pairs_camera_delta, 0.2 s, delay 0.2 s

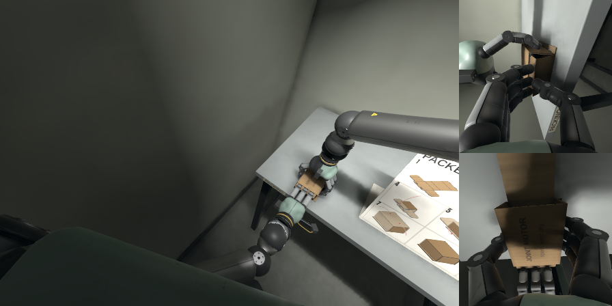R 333 114 742, 1 62 78, 75 51 -42, 80, tips 0 -52 145, 23 45 147, 0 45 147, -23 45 146. L 276 154 702, 63 -41 66, -17 76 63, 0, tips 0 3 139, 23 -11 146, 0 -11 145, -23 -11 146. Base. Camera 687, 0 -63 -78

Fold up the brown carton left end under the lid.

R: position x=-3 y=+3 z=-1 rotation rx=-0.3 ry=-0.5 rz=+0.1 grip=-15 thumb thumb_x=+0 thumb_y=+27 thumb_z=-2 index index_x=+0 index_y=-16 index_z=-2 middle middle_x=+0 middle_y=-15 middle_z=-1 ring ring_x=+0 ring_y=-14 ring_z=-1 | L: position x=+2 y=-13 z=-9 rotation rx=+7.4 ry=+5.2 rz=-4.2 grip=+10 thumb thumb_x=+0 thumb_y=+14 thumb_z=+7 index index_x=+0 index_y=-2 index_z=+1 middle middle_x=+0 middle_y=-2 middle_z=+1 ring ring_x=+0 ring_y=-2 ring_z=+1 | base forward=+0 left=+0 turn_left=+0.0
